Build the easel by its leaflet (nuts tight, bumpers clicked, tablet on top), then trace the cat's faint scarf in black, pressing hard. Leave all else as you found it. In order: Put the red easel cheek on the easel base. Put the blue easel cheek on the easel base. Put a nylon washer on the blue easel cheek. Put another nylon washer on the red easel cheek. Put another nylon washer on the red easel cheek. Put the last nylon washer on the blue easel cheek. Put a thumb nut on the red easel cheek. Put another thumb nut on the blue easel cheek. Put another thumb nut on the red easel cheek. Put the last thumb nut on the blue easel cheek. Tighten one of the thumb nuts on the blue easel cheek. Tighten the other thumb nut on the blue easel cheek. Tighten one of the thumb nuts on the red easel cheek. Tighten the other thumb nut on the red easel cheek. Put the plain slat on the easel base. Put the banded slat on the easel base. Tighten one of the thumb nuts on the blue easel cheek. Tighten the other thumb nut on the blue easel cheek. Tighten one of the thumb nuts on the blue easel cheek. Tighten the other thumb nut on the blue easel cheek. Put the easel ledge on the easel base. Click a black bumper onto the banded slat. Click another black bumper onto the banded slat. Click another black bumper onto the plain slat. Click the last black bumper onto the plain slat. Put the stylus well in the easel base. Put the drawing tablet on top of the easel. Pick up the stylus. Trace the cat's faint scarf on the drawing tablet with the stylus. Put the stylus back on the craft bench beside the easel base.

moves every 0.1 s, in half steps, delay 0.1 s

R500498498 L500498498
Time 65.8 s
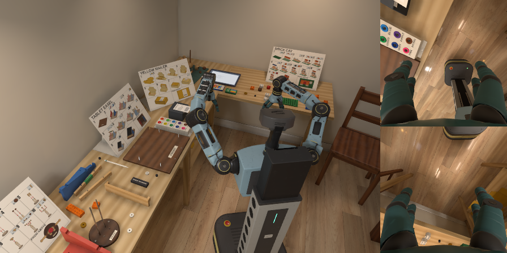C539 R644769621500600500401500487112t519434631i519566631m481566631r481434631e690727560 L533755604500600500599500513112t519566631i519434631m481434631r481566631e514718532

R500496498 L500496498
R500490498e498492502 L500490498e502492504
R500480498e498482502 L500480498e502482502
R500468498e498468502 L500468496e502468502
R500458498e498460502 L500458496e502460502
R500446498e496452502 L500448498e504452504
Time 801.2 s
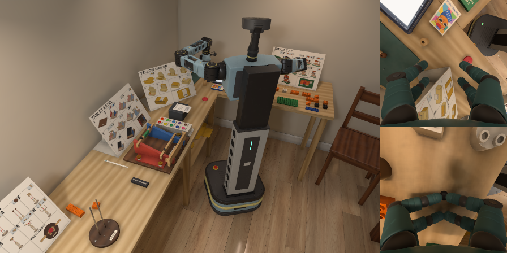C539 R635805720500600500487500401004t519491609i519511609m481506608r481493607e699720690 L535754736500600500539500408057t519537631i519464631m481463631r481537631e491701673

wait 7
R500498498
R500496498
R500492498
R500482498
R500468498t500503498i500495497m500497498r500503498
R500466498
R500476500m500498499r500502499
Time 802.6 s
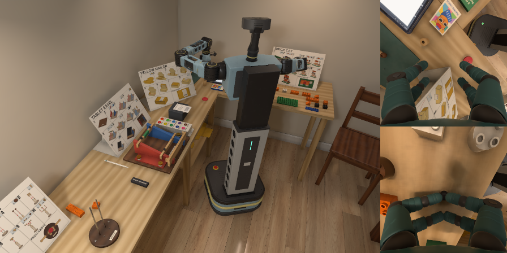C539 R635802720500600500487500401004t519491609i519511609m481506608r481493607e699719690 L535754736500600500539500408057t519537631i519464631m481463631r481537631e491701673

hold
hold
hold
hold
R500472498 L498522522500492500500
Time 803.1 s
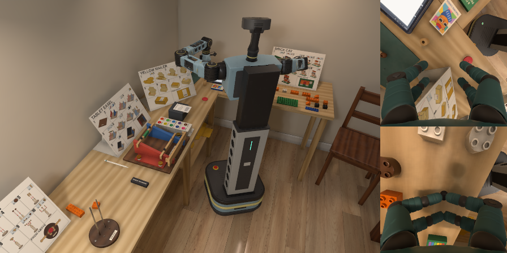C539 R635799720500600500487500401004t519491609i519511609m481506608r481493608e700718690 L535754736500600500539500408057t519537631i519464631m481463631r481537631e491701673

R500444498 L497548548500480500500
R500410500 L497578576500468500500
R500394500m500497498r500503498 L496594586500462500500
R500390500t500504498i500494496m500496497r500504497 L497598572502466500500
R500400498t500505497i500493495 L497590550502476502500
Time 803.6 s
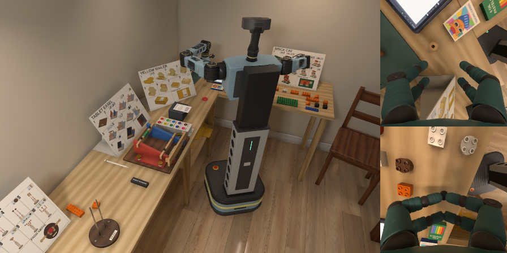C539 R635782720500600501487501401004t519491609i519511609m481506608r481494607e703712689 L535769750501600499556498417057t519537631i519463631m481463631r481537631e503708681

R498432496i500492495m500495496r500505496 L498560524
R498464496t500506496i500491494m500494496r500506496
Rm500494495r500506495
Rt500504498i500493496m500497498r500504498
Rt500503498i500495497m500499499r500501499
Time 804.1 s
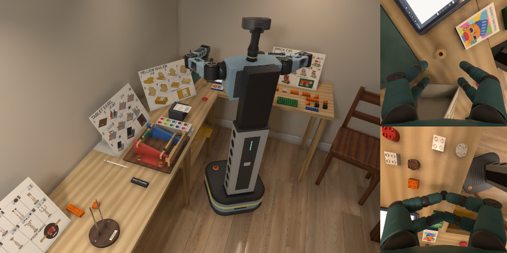C539 R635774720500600500487500401004t519491609i519511609m481506607r481494607e704709689 L534776754500600499561500420057t519537631i519464631m481463631r481537631e507711683

hold
hold
L498524504t500495500i500505500m500505500r500495500
L497552510
L497574510t500495500i500505500m500505500r500495500
L497578508t500495500i500505500m500505500r500495500
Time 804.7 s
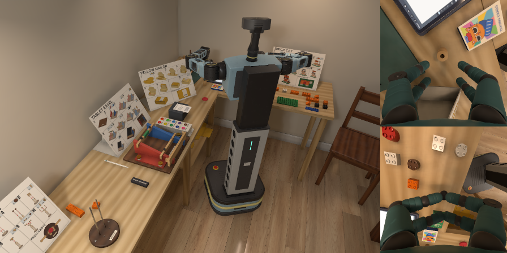C539 R635774720500600500487500401004t519491609i519511609m481506607r481493607e704709689 L534783755500600499561500420048t519532631i519468631m481467631r481533631e510714684

L500568502t500495500i500505500m500505500r500495500
L500554498t500495500i500505500m500505500r500495500
L498532496t500495500i500505500m500506500r500495500
L500514498t500495500i500505500m500506500r500495500
Lt500495500i500505500m500506500r500495500
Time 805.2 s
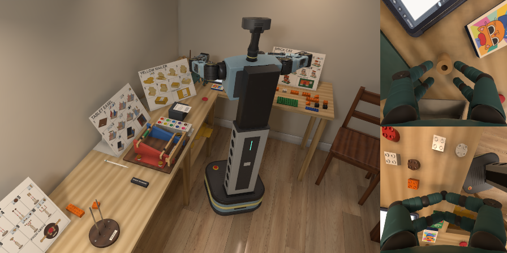C539 R635774720500600500487500401004t519491609i519511609m481506607r481493607e704709689 L534794756500600499561500420034t519525631i519474631m481475631r481526631e515719684

Lt500495500i500506500m500506500r500495500
Lt500495500i500506500m500506500r500495500
Lt500495500i500505500m500506500r500495500
Lt500501500i500501500m500506500r500495500
Lt500501500m500506500r500495500
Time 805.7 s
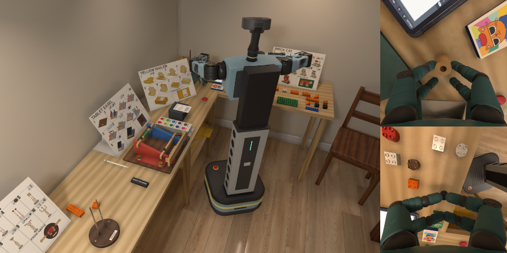C539 R635774720500600500487500401004t519491609i519511609m481506607r481493607e704709689 L534794756500600500561500420024t519520631i519479632m481483631r481519631e515719684

Lm500506500r500495500
Lm500506500r500495500
Lm500506500r500495500
Lm500506500r500495500
Lm500506500r500495500
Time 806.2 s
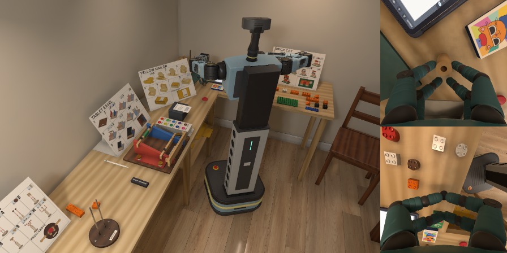C539 R635774720500600500487500401004t519491609i519511609m481506607r481493607e704709689 L534794756500600500561500420026t519521631i519479632m481491631r481512631e515719684

Lr500495500
Lr500495500
Lt500499500i500502500r500497500
Lt500487495i500520492m500519489r500482490
Lt500476489i500536481m500534475r500468477
Lt500470483i500543470m500540463r500461466
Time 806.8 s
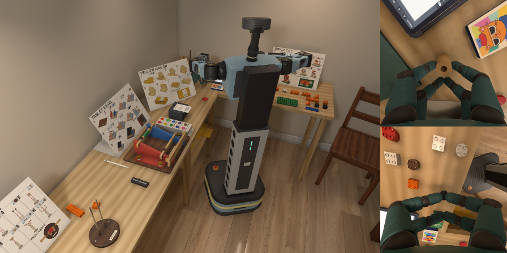C539 R635774720500600500487500401004t519491609i519511609m481506607r481493607e704709689 L534794756500600500561500420021t519519631i519481631m481496631r481507631e515719684

Lt500471485m500540465r500462468
hold
Lt500473486i500543470
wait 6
R479502488500476500500e487498515 L501466492500498500500e482480496
R460504480500452500500 L506434484500494500500e464466495
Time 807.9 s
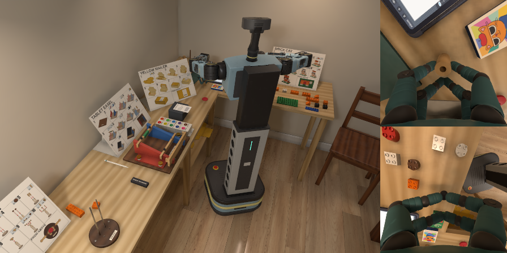C539 R635774720500600500487500401004t519491609i519511609m481506607r481493607e704709689 L534794756500600500561500420020t519517629i519481631m481497631r481506630e515719684

R444506472500432500500 L515396469500484500500e443452486
R444504472500424500500i500495496r500502499 L523376454500474498500e437444484
R446504473500420500500i500494495m500497498r500503498 L532364439500466498500e438446478
R449504471500420502500t500504497i500493494m500496497r500504497 L537364431498464500500e448446477
R445506470500420502500t500505497i500492494m500495497r500505497 L539372431498466500500
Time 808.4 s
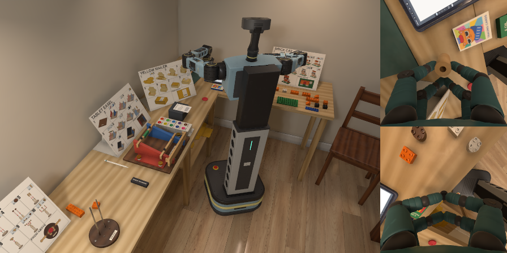C539 R623775715500600500542500409004t519491609i519511609m481506607r481494607e696710696 L539768747500600501574501432020t519517629i519481631m481497631r481506630e501708680

R443506470500426502500t500505496i500491493m500494496r500506496 L534388437496470500500
R456504478500446500500t500506496i500490493 L522422456
Rr500506496
hold
R500500498t500504497i500493495m500497498r500503498
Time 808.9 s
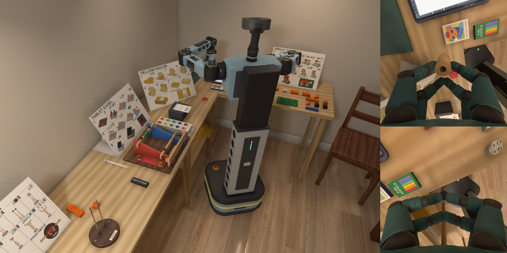C539 R615776711500600500571499430004t519491609i519511609m481506607r481494607e690712700 L543754739500600500582500442020t519517629i519481631m481497631r481506630e497702678

Rt500503498i500495497m500499499r500501499 L502498498
hold
hold
Rr500502499 B499500501
B493503508
